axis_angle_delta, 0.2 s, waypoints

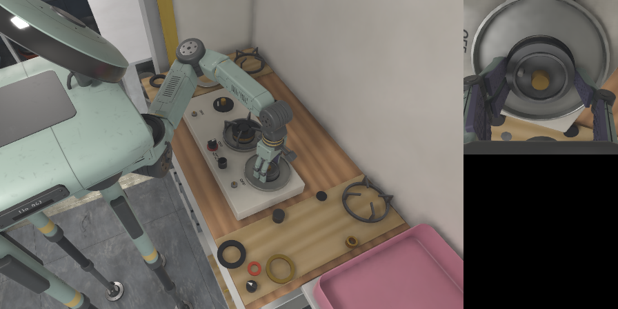R 558 -149 888, 0 1 -100, 97 23 0, 76. Base. Camera 112 -599 1763, 34 51 -79, 83 -56 -1

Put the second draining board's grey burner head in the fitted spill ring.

position: 0.0 0.0 0.1; gripper: 6.7
base: 0.0 0.0 0.0
